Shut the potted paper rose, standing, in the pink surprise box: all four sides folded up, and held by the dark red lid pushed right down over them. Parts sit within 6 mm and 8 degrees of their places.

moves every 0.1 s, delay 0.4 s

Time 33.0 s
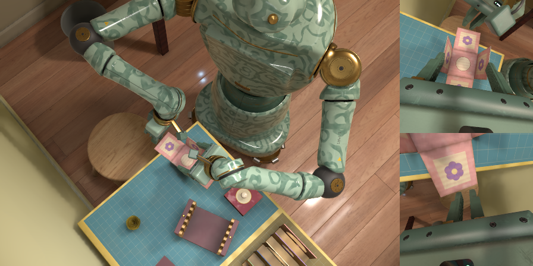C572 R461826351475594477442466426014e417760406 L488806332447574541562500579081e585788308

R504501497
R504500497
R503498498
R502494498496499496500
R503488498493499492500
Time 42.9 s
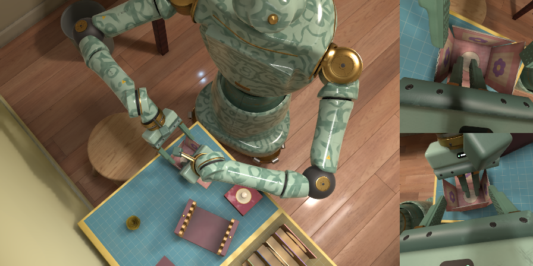C572 R482807337552574458437500422083e414775420 L484824332463588529562500579014e576780306

R464501472504517502500
R464500471504517502500
R464500470504517503500
R467500469504517503500
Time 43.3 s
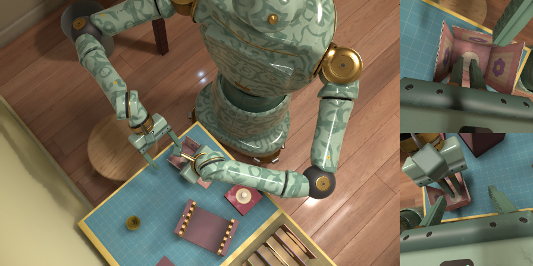C572 R470804329543577453425502434083e414771418 L484823332463588529561500579014e576780306

R470500468504517502500
R474500466504518502500
R480500463504518503500
R488499458504517503500
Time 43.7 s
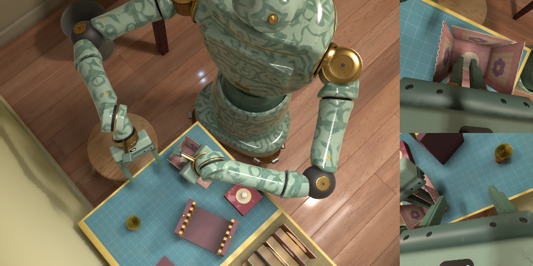C572 R455804317528582450411503455083e415769413 L484823332463588529561500579014e576780306

R499500455504516503500
R505503456504515502500
R507509461503513502500
R506515473501509502500 L502496500
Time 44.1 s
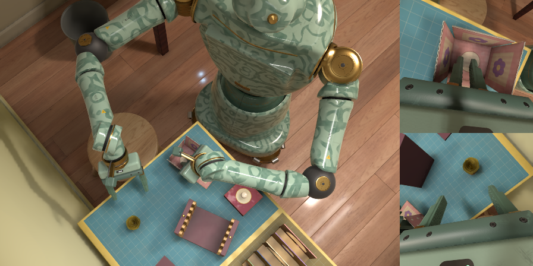C572 R444804302513585450402503479083e420766401 L484823332463588529561500579014e576780306

R504517487 L504490498
R502513497 L508482494
R501506500 L514475490501500501500
R501501500 L519471487502500503500
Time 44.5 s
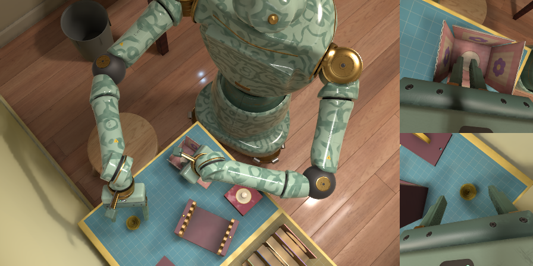C572 R445807285502588453400501499083e434762383 L485823332463588529561500579014e576780306

L522474487504500505500
L519477490506500507500
L513480496508500509500
L508483501508500509500
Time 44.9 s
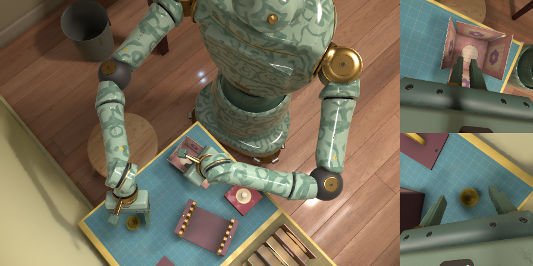C572 R445812283500588453400500500083e438765380 L489815328462588529561500579014e580777304

L505488502505500508500
L503493501503500505500
L501497502
hold
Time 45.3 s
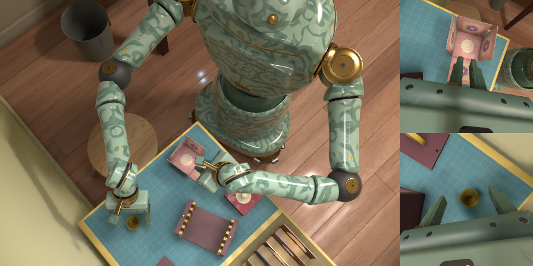C572 R446812283500588453400500500083e438765380 L496806325453580537561500579014e592776303

hold
hold
hold
R501490501
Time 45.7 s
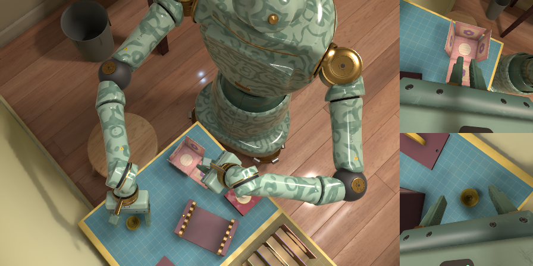C572 R446812283500588453400500500083e438765380 L497803325448575540561500579014e596778304

R502482503500499500500 L501500500
R509479514498494499500 L504502497498500498500
R516484527497488499500 L507505494496500495500
R521490535496484498500 L511509491493500492500
R524496538496482498500 L515513488490499490500
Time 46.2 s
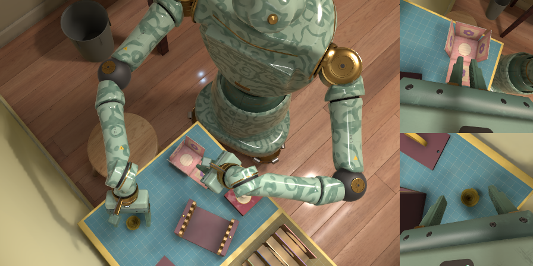C572 R446809283500588453400500500083e438764380 L497803325448576540561500579014e596778304

R526498540496481497500 L515515486487498489500
R527498541496481497500 L513515487485498490500
R527499542495481497500 L511514489483498491500
R527499541495480497500 L511513490483497492500
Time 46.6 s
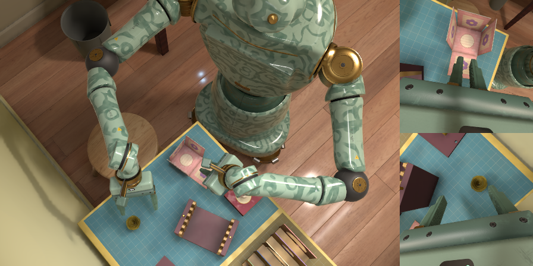C572 R453803294510586449402501483083e429763389 L500806322455582534561501579014e596775303

R526499541496480498500 L510512491483497493500
R526498541496481498500 L509511491482497494500
R526498542496481497500 L507511493482497493500
R526500541496481497500 L505510495483498493500
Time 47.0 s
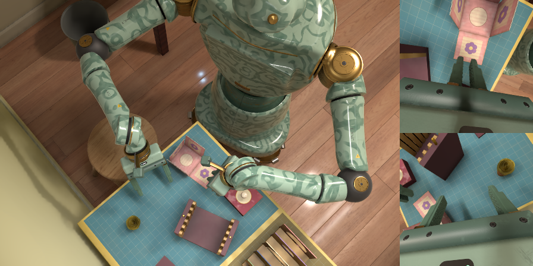C572 R465803310527581448410502457083e420767402 L505813317466593513559511580014e596770302

R523503536496483498500 L502509498485499493500
R521508530497486498500 L499508500487499494500
R514512517498491498500 L498507501491500495500
R506515505 L499507502494500497500
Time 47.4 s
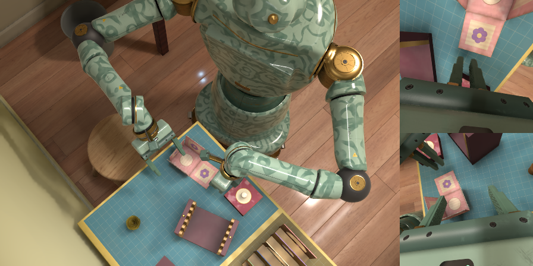C572 R476802327543577453425501434083e416770412 L509818313475596487557526578014e593766302

R502515500 L500508501
R501512500 L500509501
L501506501
hold
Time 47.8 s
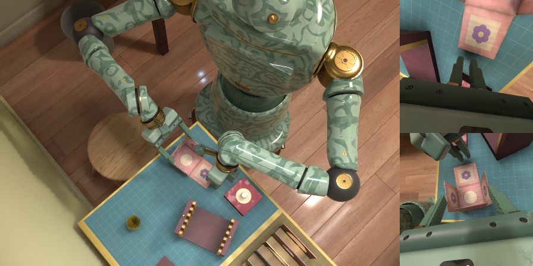C572 R483806337552574458437500422083e414774419 L508822313482594471559534573014e586763302

L501503500501500499500
R500505500
hold
L500503501
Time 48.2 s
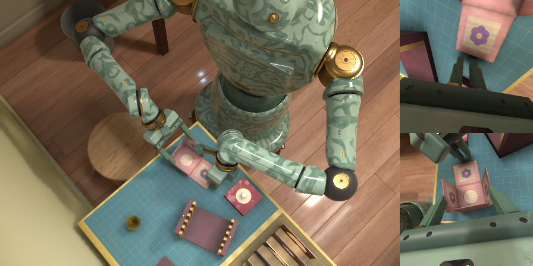C572 R483809337553574457438499422083e415776419 L508824313482593469559535573013e584764302

L498502503
L496501505500501499500
L494501506
L494501505
L496500503
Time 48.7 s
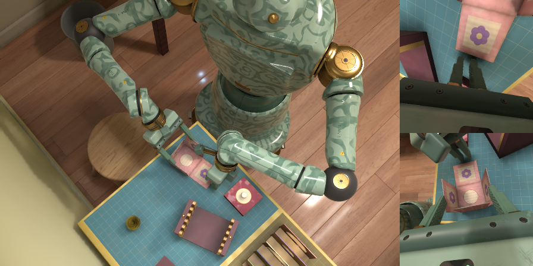C572 R483809337553574457438499422083e415776419 L508824313482594470559535573013e584764302

L496498502501500502500
L496494502504500505500
L497489502507500508500
L496485504509501511500
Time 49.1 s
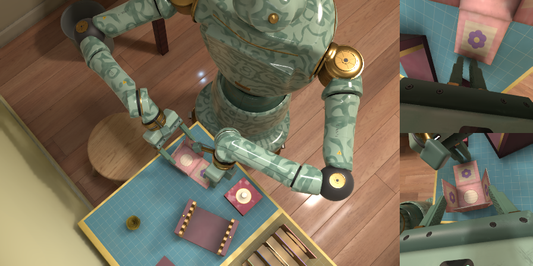C572 R483809337553574457438499422083e414776419 L507824314484594469560534573014e582763302

L493481505510501513500
L489479508514501512500
L486480511516501510500
L482483513516502510500e503515502
